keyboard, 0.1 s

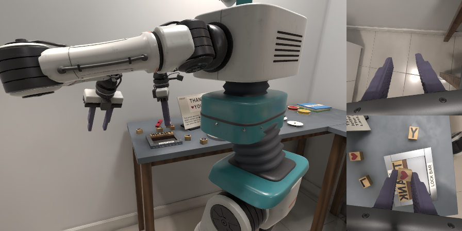R -30 282 838, 12 99 6, -1 6 -100, 27. L -309 260 714, -39 87 30, 81 17 56, 46. Base. Camera 1174, 0 29 96, 100 1 0

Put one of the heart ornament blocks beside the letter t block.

R> d7 f5 s10 k1 q5 l1 x6
